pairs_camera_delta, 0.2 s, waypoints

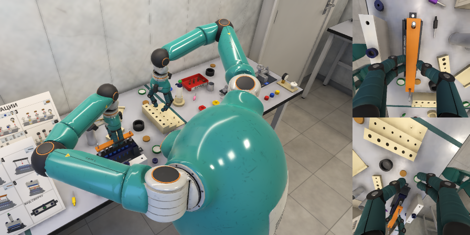R -71 -52 1136, -5 73 68, 90 33 -29, 23, tips 0 -20 146, 12 20 146, -12 19 146. L -250 93 1053, -6 74 66, -59 -56 58, 18, tips 0 18 145, 12 -17 146, -12 -17 146. Base. Camera 924, 4 -74 -67

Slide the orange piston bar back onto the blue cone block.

R: position x=+0 y=+0 z=+0 grip=+1 thumb thumb_x=+0 thumb_y=+0 thumb_z=+0 index index_x=+0 index_y=+0 index_z=+0 middle middle_x=+0 middle_y=+0 middle_z=+0 | L: position x=+0 y=-3 z=-3 grip=+4 thumb thumb_x=+0 thumb_y=+3 thumb_z=+0 index index_x=+0 index_y=-3 index_z=+0 middle middle_x=+0 middle_y=-3 middle_z=+0 | base forward=+0 left=+0 turn_left=+0.0
